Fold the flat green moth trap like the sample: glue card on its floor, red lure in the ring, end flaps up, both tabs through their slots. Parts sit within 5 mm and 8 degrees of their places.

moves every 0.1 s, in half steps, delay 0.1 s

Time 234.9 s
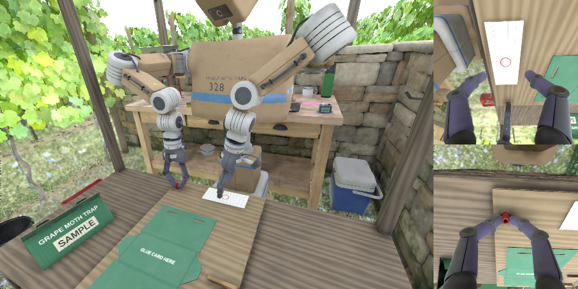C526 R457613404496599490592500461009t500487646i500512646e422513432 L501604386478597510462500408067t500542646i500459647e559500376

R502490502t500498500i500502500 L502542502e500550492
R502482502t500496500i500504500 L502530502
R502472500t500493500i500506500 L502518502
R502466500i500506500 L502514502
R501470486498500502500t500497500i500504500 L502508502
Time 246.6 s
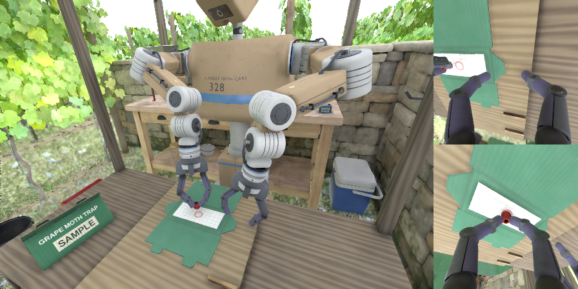C526 R479607370503597477599500511009t500488646i500513646e446512424 L510606355478597510589524461053t500535646i500465646e572520370

hold
hold
hold
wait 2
R497496503 L499498504
R495498505 L497498505
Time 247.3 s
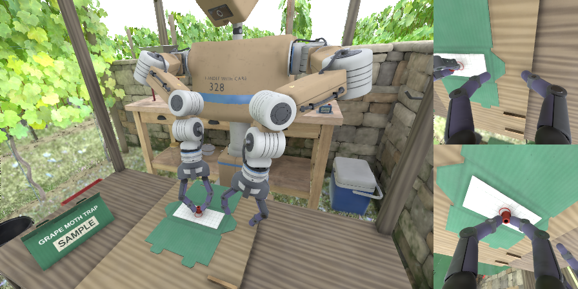C526 R480609368503597476599500512009t500488646i500513646e449514424 L510606355478597510589524461053t500535646i500465646e572520370

hold
hold
hold
R500502500
R500508498
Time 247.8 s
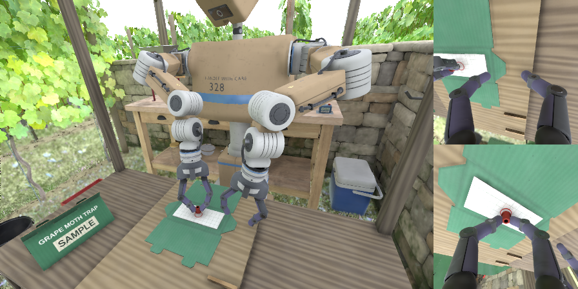C526 R480609368503597476599500512009t500488646i500513646e448514424 L510606355478597510589524461053t500535646i500465646e571520370

R500510500
R499508504
R499504504
hold
hold
R500496500
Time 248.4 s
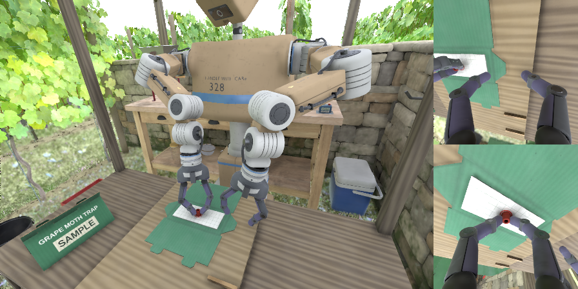C526 R480611368503597476599500512009t500488645i500513646e449516424 L510606355478597510589524461053t500535646i500465646e571520370

R500496498
hold
R502498502
hold
hold
R499498504
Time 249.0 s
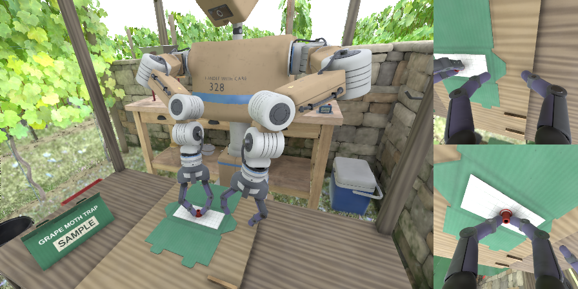C526 R480611367503597476599500512009t500488645i500513646e450516424 L510606355478597510589524461053t500535646i500465646e571520370

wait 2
R500496500
R500496498
hold
R500500502
L499496504
hold
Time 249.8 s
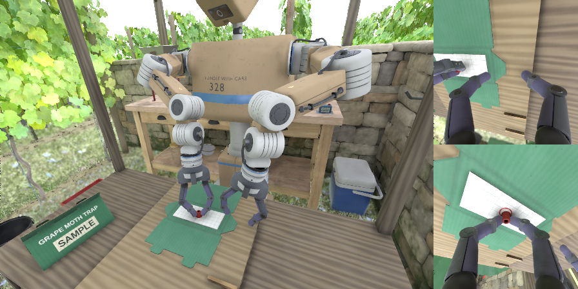C526 R480611366503597476599500512009t500488645i500513646e451517424 L510606355478597510589524461053t500535646i500465646e571520370

hold
hold
R499496504t500504499i500494498 L500496502497500493500
Rt500499500i500499500 L499496504493500484500
R497490503t500498500i500502500 L497496505489500477500
R497482503t500496500i500504500 L497494505487500475500
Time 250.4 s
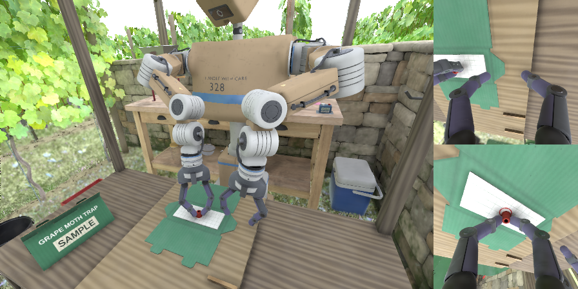C526 R480611366503597476599500512011t500486646i500514646e451517424 L510606355484599507590517460053t500535646i500465646e568519371

R499472504t500494500i500506500 L497494503489500477500
R499468506 L499496504492500482500
R485466511504508499500 L499496504494500489500e463490520
R467466519509516498500
R449478528513526497500e470484506
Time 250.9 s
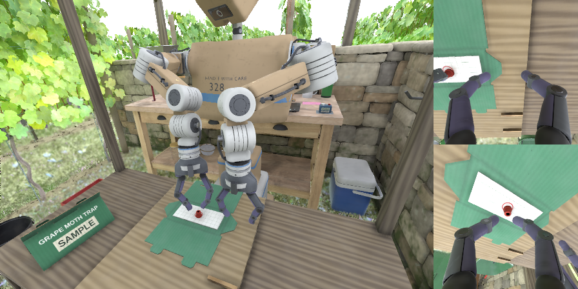C526 R478605367503597477600499509023t500480646i500520646e449512424 L510606355500600500591500460053t500535646i500465646e555516376

R435490535515532495500e461488508
R427498541517538496500
R423496542519540496500
R425498543519540498500
R433500536516536500500
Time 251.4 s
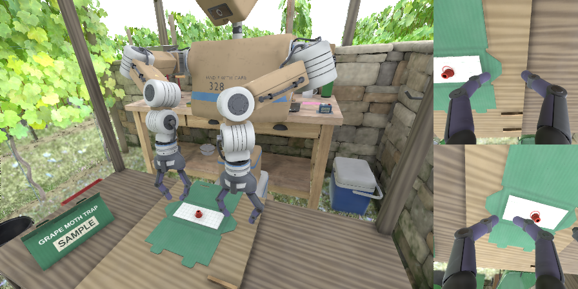C526 R461603376501600491597497478024t500480646i500520647e438509426 L510606355500600500591500460053t500535646i500465646e554515376

R446510531514528501500
R460518524512522501500
R480514514
hold
R501498504500500502500
